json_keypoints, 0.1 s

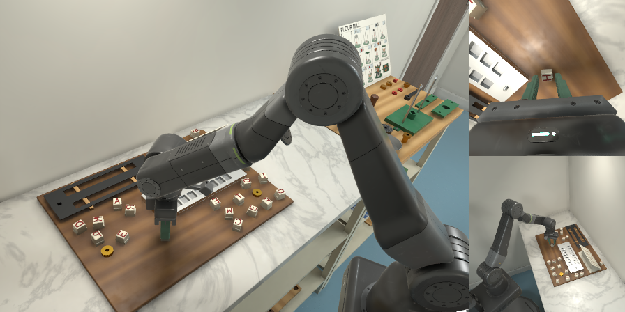R 615 6 871, 0 0 -100, -43 90 0, 34. Base. Camera 353 530 1588, 18 -76 -63, -93 -34 14
{"arm": {"points": [615.7, 6.2, 990.7, 627.2, -18.1, 870.7, 603.7, 30.7, 870.7]}, "base": [0.0, 0.0, 0.000]}

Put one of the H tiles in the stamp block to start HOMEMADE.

{"arm": {"points": [615.8, 5.8, 977.9, 620.0, -3.1, 857.9, 611.2, 15.0, 857.9]}, "base": [-0.1, 0.2, 0.000]}
